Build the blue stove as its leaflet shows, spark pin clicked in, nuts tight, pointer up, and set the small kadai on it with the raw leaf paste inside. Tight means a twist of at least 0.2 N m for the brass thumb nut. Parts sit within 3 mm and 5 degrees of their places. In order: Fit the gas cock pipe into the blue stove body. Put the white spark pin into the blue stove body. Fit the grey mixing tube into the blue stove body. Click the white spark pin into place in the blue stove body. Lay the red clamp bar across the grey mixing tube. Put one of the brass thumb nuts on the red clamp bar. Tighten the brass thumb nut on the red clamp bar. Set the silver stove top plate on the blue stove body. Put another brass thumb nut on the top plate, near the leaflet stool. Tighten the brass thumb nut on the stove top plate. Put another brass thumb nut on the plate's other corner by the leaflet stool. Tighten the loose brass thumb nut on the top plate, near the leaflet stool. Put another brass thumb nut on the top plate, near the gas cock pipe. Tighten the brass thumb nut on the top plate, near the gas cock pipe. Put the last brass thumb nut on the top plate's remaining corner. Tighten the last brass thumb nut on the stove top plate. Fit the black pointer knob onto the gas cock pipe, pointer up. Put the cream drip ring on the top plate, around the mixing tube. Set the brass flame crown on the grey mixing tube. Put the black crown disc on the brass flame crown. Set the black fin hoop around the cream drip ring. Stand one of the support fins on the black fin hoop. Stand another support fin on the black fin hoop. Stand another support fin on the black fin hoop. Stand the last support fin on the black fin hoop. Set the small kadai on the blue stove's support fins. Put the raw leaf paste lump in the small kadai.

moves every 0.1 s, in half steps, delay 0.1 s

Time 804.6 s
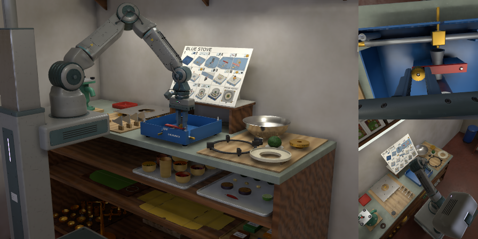C513 R503613683500600500423499564024e442492702

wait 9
R500500500500504500500
R500500500500512500500
R500500500500518500500
R500500500500522500500
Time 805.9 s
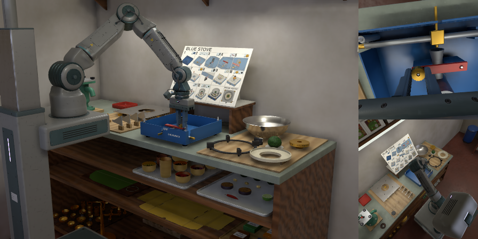C513 R503613683500600500426500567023e442493702

R500500500500498500500
hold
hold
hold
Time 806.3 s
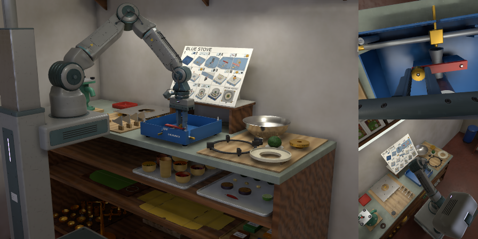C513 R503613683500600500427500568023e442493702

hold
R500500500500498500515
hold
hold
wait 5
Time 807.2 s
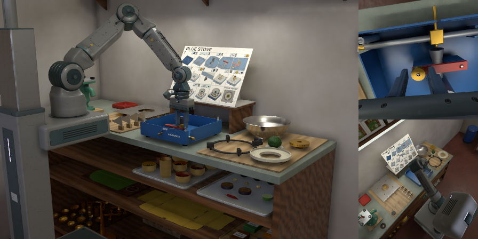C513 R503613683500600500427500568038e442493702

hold
R500468500
R497438506
R482430530500488500500
R464446557500474500540
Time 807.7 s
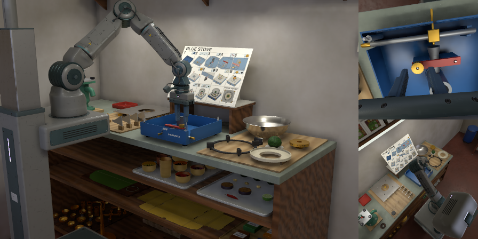C513 R502604684500600501426500567038e439489702

R448470586500462500540
R436490605500454500540
R430502613499450501522
R430504613500452500500
